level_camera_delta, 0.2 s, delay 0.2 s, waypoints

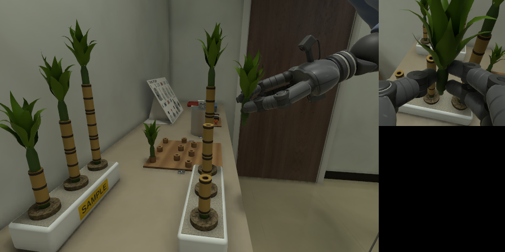R 134 77 419, -91 41 -1, -1 -1 100, 10, tips 0 -17 176, 15 15 178, -15 16 178. Base. Camera 344, 0 29 96, 100 -1 0

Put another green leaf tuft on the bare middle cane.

R430475475500503500490t500507497i500494498m500496499 B500500500
